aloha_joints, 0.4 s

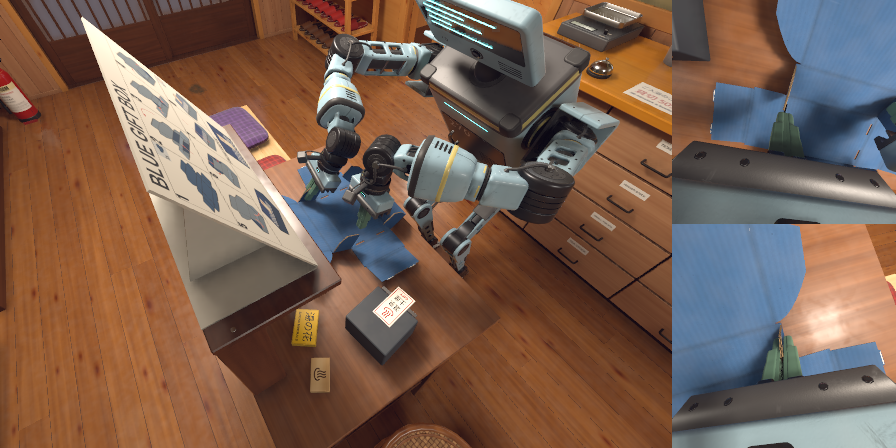R joints 142 16 -113 83 -103 74 -105, 667 -108 47, 46 -20 -87, -11 -98 16, 2. L joints 142 22 -100 81 96 -83 58, 623 102 107, 19 0 -98, -2 -100 -1, 0. Torso joints 266. Base. Camera 961 512 784, -33 -52 -79, -84 54 -1
[2.481, 0.376, -1.740, 1.414, 1.676, -1.455, 1.006, 0.00, 2.477, 0.276, -1.978, 1.455, -1.797, 1.284, -1.838, 0.02, 0.266, 0.000, 0.000, 0.000]

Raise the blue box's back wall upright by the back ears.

[2.492, 0.373, -1.758, 1.413, 1.688, -1.444, 1.005, 0.00, 2.528, 0.305, -2.130, 1.853, -2.380, 1.350, -1.229, 0.00, 0.267, 0.000, 0.000, 0.000]
